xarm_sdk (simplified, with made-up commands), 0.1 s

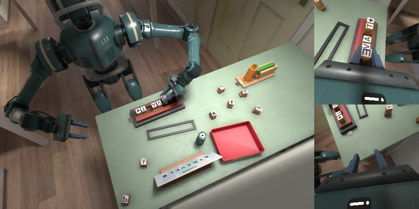R 453 -178 139, 19 64 -74, 96 -28 1, 45. L 418 236 101, -1 -74 -67, -100 2 0, 28. Base. Camera 871 63 884, -48 14 -87, 39 92 -7
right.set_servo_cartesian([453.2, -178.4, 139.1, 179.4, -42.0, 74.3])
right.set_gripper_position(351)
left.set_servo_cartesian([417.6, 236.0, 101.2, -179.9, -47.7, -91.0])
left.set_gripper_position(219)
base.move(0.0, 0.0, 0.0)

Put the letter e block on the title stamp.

right.set_servo_cartesian([452.9, -178.2, 139.3, 179.5, -41.9, 74.3])
left.set_servo_cartesian([417.5, 236.0, 95.7, -179.9, -47.7, -91.0])
left.set_gripper_position(158)
